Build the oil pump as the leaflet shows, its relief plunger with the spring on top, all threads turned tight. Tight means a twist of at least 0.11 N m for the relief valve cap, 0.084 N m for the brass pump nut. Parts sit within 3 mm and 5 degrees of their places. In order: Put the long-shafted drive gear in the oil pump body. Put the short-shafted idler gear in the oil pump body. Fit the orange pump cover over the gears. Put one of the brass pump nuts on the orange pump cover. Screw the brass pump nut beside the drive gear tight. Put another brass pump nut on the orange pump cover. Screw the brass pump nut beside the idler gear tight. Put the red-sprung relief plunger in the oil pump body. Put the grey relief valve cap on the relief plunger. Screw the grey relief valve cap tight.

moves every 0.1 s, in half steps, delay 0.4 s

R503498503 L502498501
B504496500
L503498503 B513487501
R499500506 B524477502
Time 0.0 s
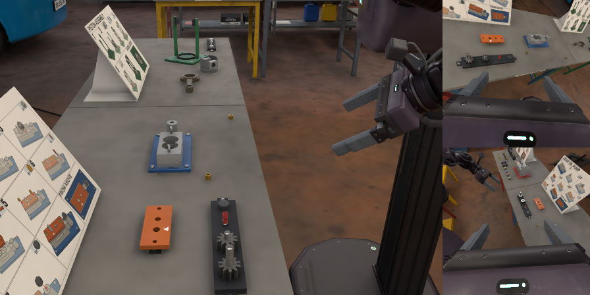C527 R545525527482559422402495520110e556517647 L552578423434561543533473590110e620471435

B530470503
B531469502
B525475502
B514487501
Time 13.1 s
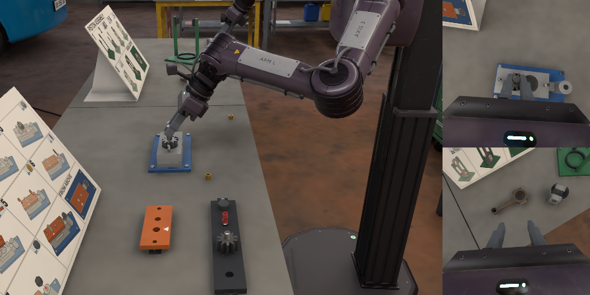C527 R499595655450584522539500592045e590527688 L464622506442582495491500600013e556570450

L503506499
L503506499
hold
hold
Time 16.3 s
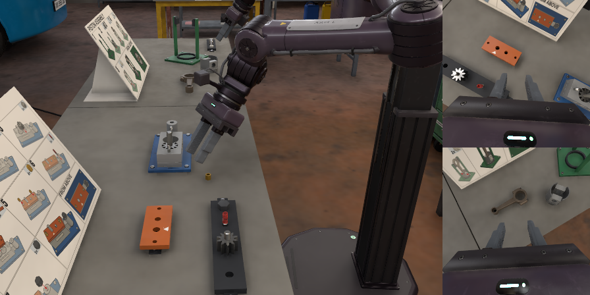C527 R499595655450584522539500592045e590527688 L486610452449582473452499588036e581535427

L539526414500480500500
L533536433500484500500
L522542457500490500500
L513540477
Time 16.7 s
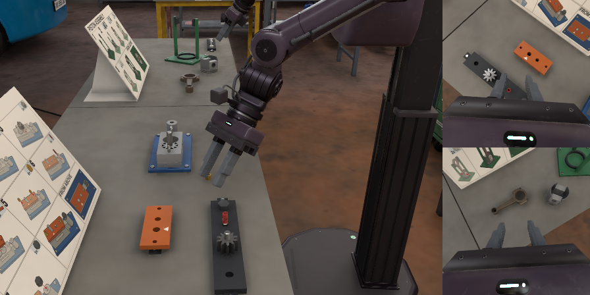C527 R499595655450584522540500592045e590527688 L495612430455582464438500578036e581508428

L508530493500498500500
L504518500
hold
hold
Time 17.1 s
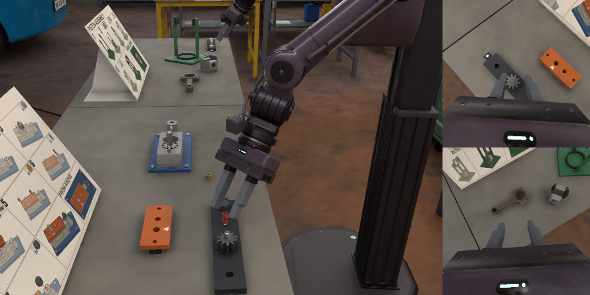C527 R499595655450584522539500592045e590527688 L501620415459582460429500570036e581507428

hold
hold
L502498501
hold
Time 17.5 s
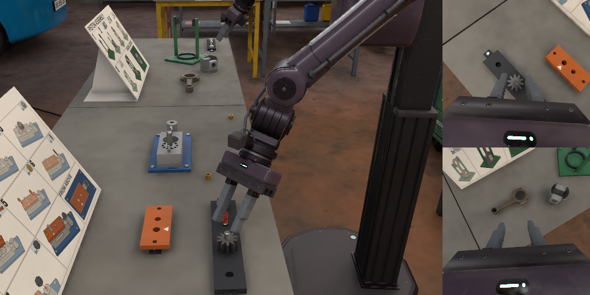C527 R499595655450584522539500592045e590527688 L502624414460582459428499570036e580511427

L501498503
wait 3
L504514502
L504528502
L504530502
L502522501
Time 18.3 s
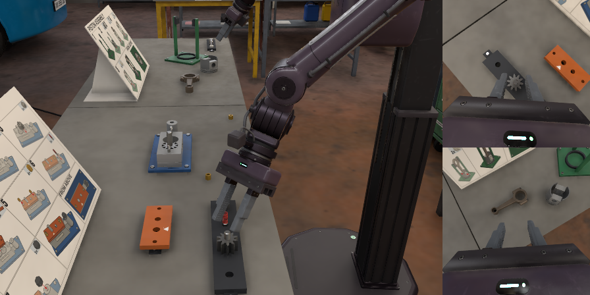C527 R499595655450584522539500592045e590527688 L502624414460582459428500570036e581511427

hold
hold
L502498501
hold
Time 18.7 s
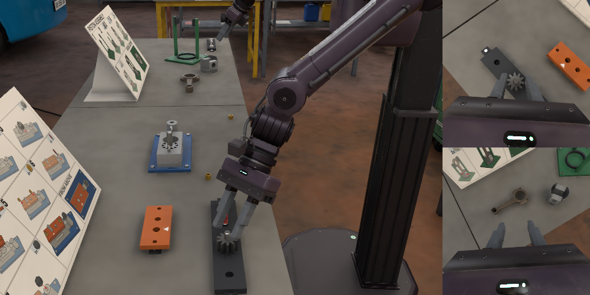C527 R499595655450584522539500592045e590527688 L502629414460582459428500570036e581516427

L503498499500500500464
hold
hold
hold
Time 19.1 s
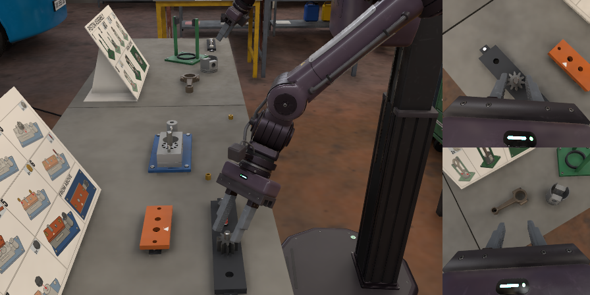C527 R499595655450584522539500592045e590527688 L502631415460582459428500570036e581518426

hold
hold
hold
hold
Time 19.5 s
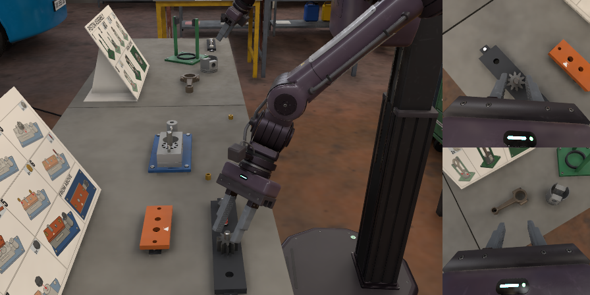C527 R499595655450584522539500592045e590527688 L502631414460582459428500570036e581518426

L502496501
L501480503
L500460504500502500500
L496440518500506500500
L489428534500510500500
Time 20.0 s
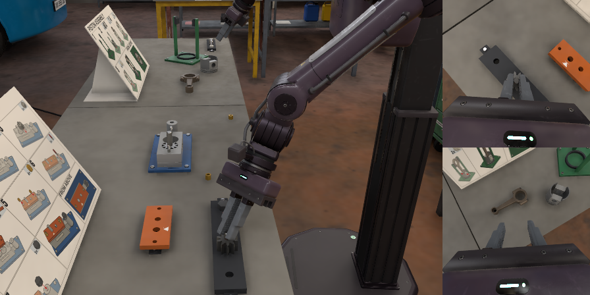C527 R499595655450584522539500592045e590527688 L502631414460582459428500570011e581518426

L479430556498516499500
L471440577499522502500
L466454588499528502500
L464464593500530500500
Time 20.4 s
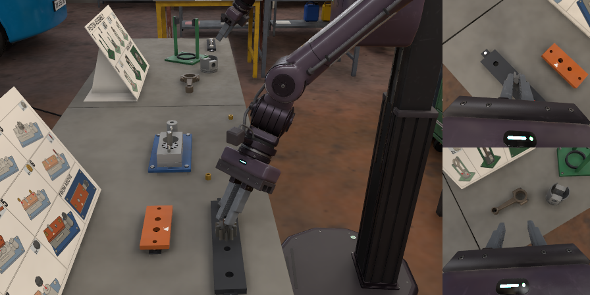C527 R499595655450584522539500592045e590527688 L501621417459582461431500572011e581510428

L462474597500528500500
L462480597500528500500
L466484594502526501500
L468484589502524501500e503660499
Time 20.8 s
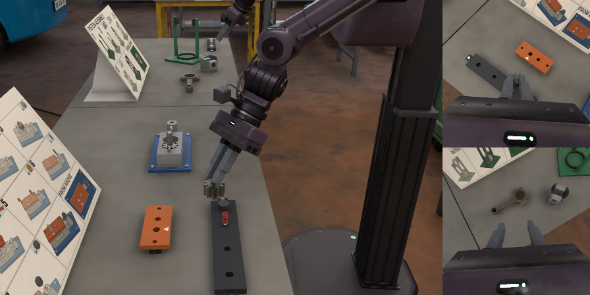C527 R499595655450584522540500592045e590527688 L494610434452582468445500583011e581504429

L467484591500524500500e483672519
L465484596499526502500e462646535
L462484602499526502500e442610544
L462484603500526500500e432576544
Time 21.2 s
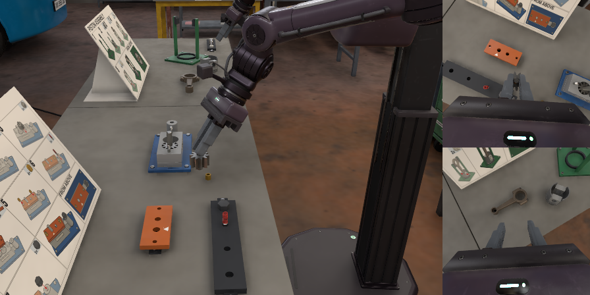C527 R499595655450584522539500592045e590527688 L486606455447582479463500593011e581521426

L462482603502526501500e424538540
L466484599502524501500e425510534
L467484597502522501500e423496533
L467486597500522500500e422490535
